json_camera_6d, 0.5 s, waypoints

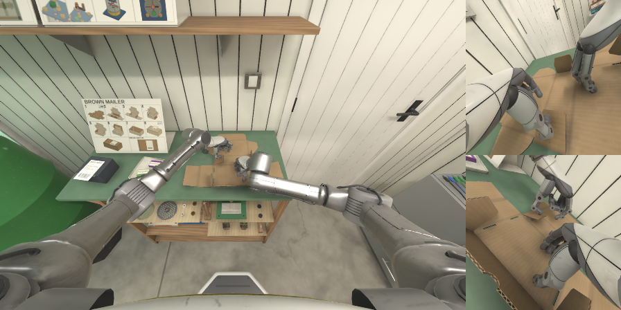R 39 99 821, -8 69 72, -34 -70 63, 57, tips 13 16 134, 25 90 135, 7 88 133, -11 91 131. L -45 -2 893, 22 66 72, -78 56 -27, 26, tips 15 -22 122, 17 -80 123, 6 -47 81, -11 -44 71. Base. Head 0 48. Camera 695, 0 -67 -74
{"right": {"position": [0.039, 0.099, 0.821], "rotation": [-0.936, 0.196, -0.291, -0.342, -0.697, 0.631], "gripper": 0.057, "thumb": [0.013, 0.016, 0.134], "index": [0.025, 0.090, 0.135], "middle": [0.007, 0.088, 0.133], "ring": [-0.011, 0.091, 0.131]}, "left": {"position": [-0.045, -0.002, 0.893], "rotation": [0.582, 0.505, -0.637, -0.782, 0.561, -0.271], "gripper": 0.026, "thumb": [0.015, -0.022, 0.122], "index": [0.017, -0.080, 0.123], "middle": [0.006, -0.047, 0.081], "ring": [-0.011, -0.044, 0.071]}, "base": [0.000, 0.000, 0.000], "head": [0.000, 0.837]}

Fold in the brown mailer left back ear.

{"right": {"position": [0.040, 0.109, 0.828], "rotation": [-0.937, 0.192, -0.293, -0.342, -0.689, 0.639], "gripper": 0.062, "thumb": [0.012, 0.012, 0.134], "index": [0.025, 0.090, 0.135], "middle": [0.007, 0.090, 0.135], "ring": [-0.012, 0.092, 0.131]}, "left": {"position": [-0.046, -0.002, 0.895], "rotation": [0.583, 0.505, -0.637, -0.782, 0.561, -0.271], "gripper": 0.027, "thumb": [0.015, -0.022, 0.123], "index": [0.016, -0.080, 0.123], "middle": [0.006, -0.046, 0.080], "ring": [-0.011, -0.044, 0.071]}, "base": [0.000, 0.000, 0.000], "head": [0.000, 0.836]}
